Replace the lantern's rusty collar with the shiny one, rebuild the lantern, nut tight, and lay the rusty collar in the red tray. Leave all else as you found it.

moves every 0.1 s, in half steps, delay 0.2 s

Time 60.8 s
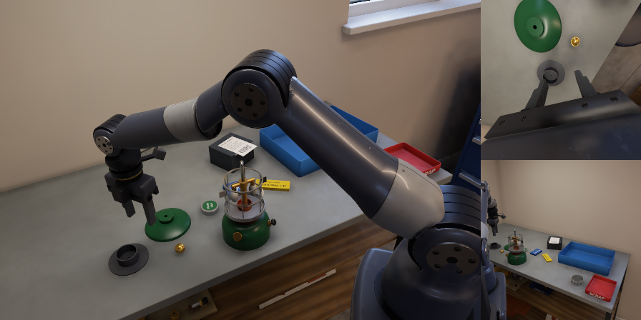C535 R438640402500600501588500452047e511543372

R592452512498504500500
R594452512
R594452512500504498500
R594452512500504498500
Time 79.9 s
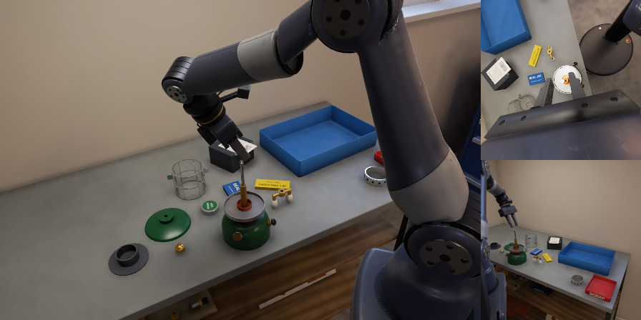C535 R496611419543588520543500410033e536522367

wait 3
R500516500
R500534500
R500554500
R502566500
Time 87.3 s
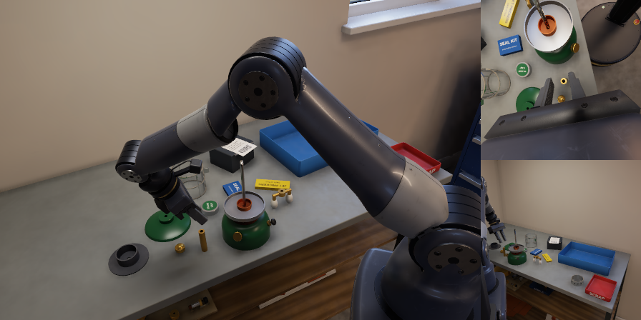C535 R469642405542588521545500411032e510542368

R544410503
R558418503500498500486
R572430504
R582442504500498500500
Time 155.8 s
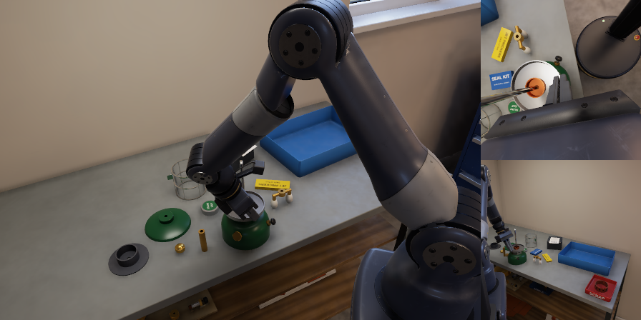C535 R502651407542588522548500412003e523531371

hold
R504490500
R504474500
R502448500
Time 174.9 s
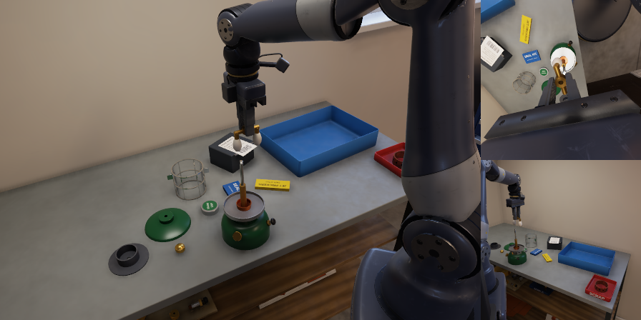C535 R496599420501600500543500410022e555514364

R496552496
R500550498
R502544500
R502536500
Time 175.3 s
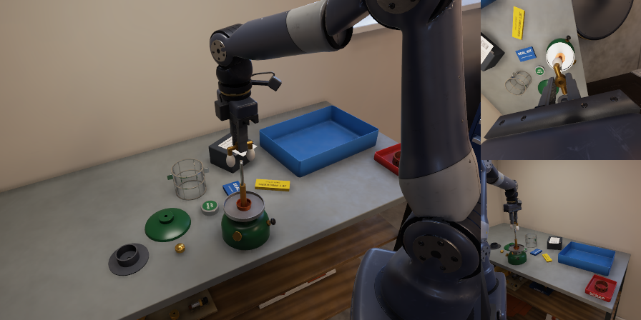C535 R495609419501600500543499410022e551516366

R502518500
hold
hold
hold
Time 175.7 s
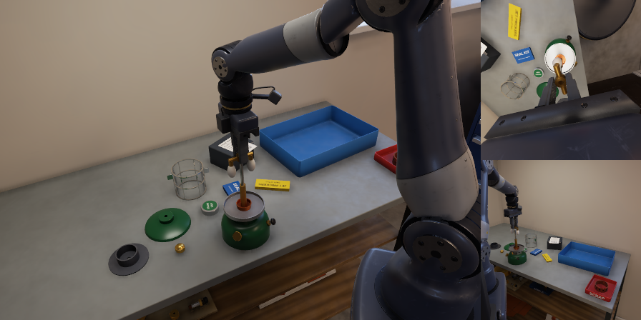C535 R495614419501600500543500410022e550516367

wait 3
R500502502
R500506502
R502508502
R502510502
R502510500
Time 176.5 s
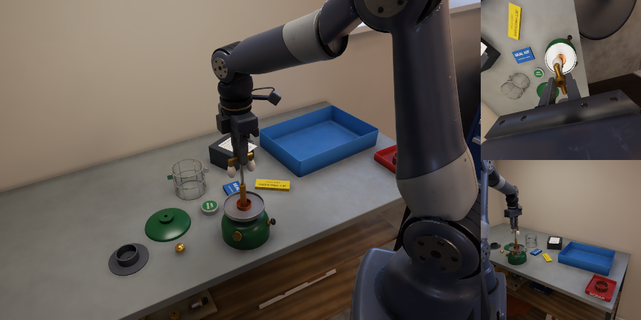C535 R495615419501600500543500410022e549517368

R502510500
R502508500
R504504500
R502504500
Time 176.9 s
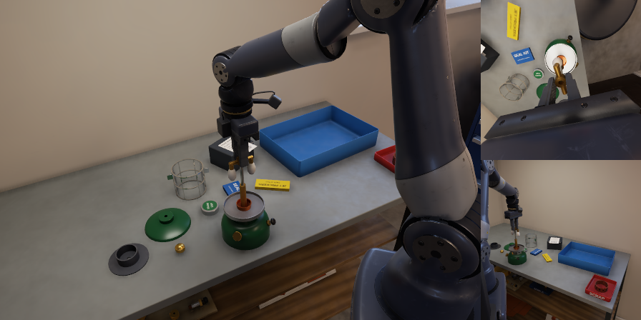C535 R495618419501600500543500410022e549517368

R496502498
hold
R502500498
R506498500
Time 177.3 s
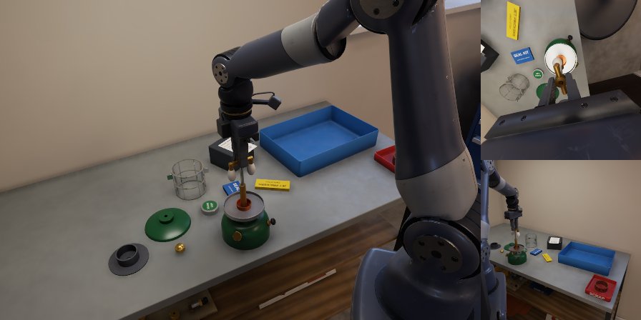C535 R494618419501600500543499410022e548517369

R506500502
R502502502
R498504502
R496506502
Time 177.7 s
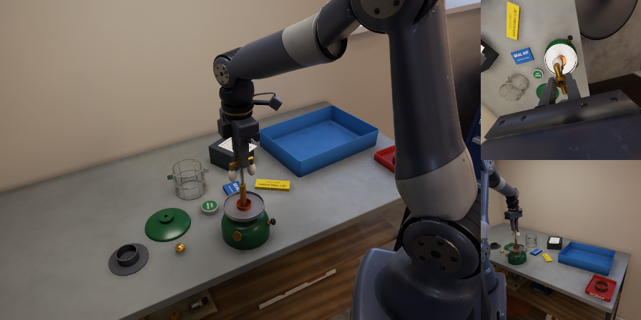C535 R495618419501600500543500410022e549517369

R500506500
R502506500
hold
hold
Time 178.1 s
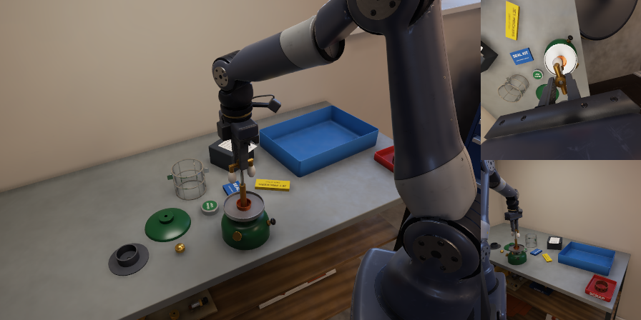C535 R495620419501600500543500410022e548518369

hold
R500506500
R500518500
R502534500
R502544500
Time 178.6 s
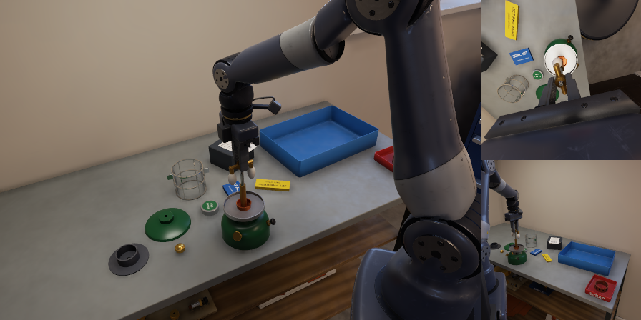C535 R495622419501600500543500410022e547518370

R500546500
R500542500
R502530500
R502514500
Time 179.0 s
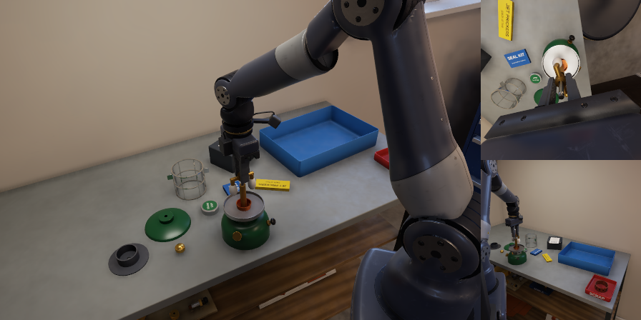C535 R495632419501600500543499410022e544521373

R500504500
R500500500
hold
hold
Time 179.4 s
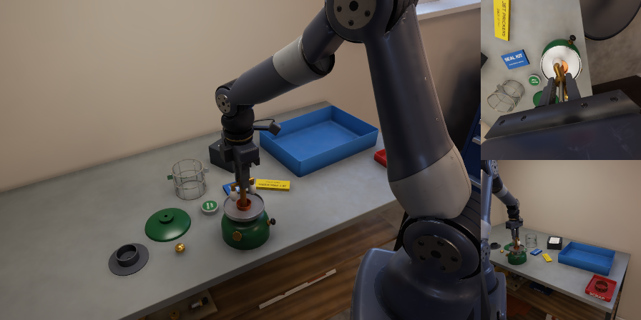C535 R495634419501600500543499410022e543521374

hold
R502498500500500500515
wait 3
R500496500
R500482500
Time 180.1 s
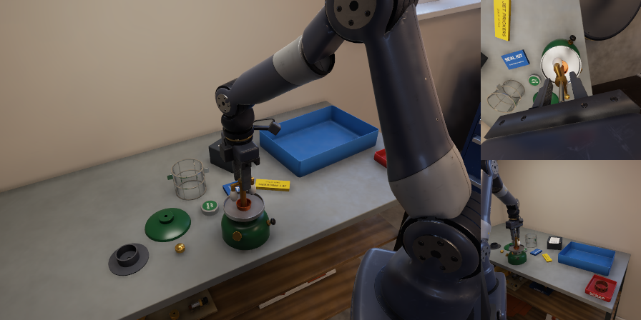C535 R495634419501600500543499410037e543521374

R502462498
R502432498
R502408500
R498410504
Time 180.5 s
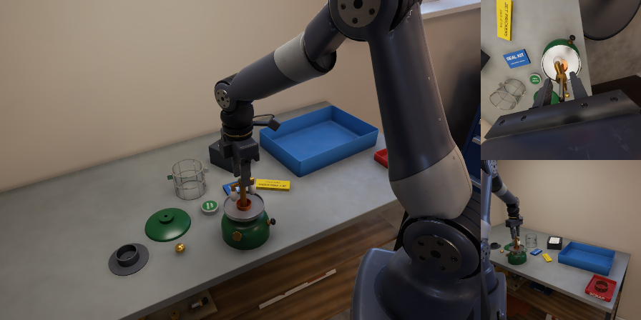C535 R495628419501600500543499410037e546519371

R492430510500498500500
R473460533500492500500
R455488553500488500484
R442514567498486500500
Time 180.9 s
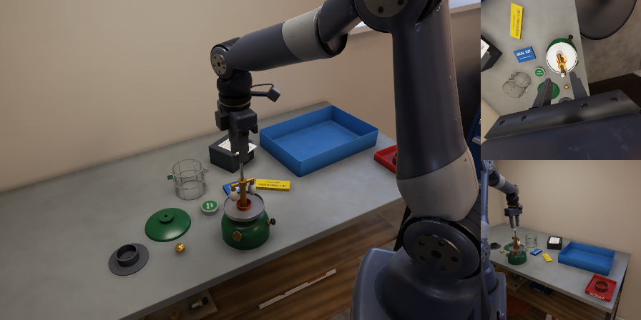C535 R493611421501600500544500410037e548517369

R438528574500484500500
R438538574500484500500
R440544570500484502500
R440552570500484502500
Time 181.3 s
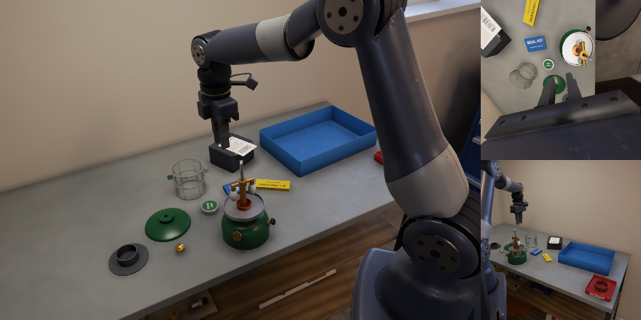C535 R480614436501600500554499416021e535528382

R444556565502486502500
R447566561502486500500
R453572555502488500500
R465582543502490502500
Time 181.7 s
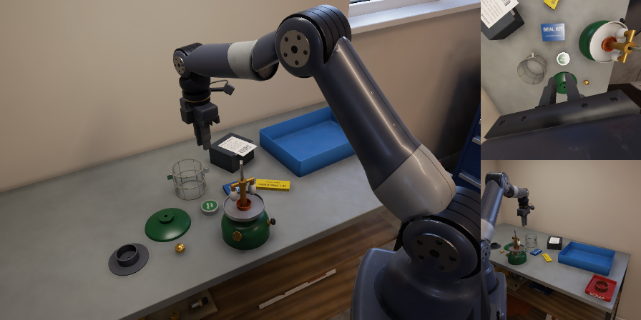C535 R467626451501600499563499423021e523546395

R475588531502494502500
R486572516500496502500
R496546504
R502520500
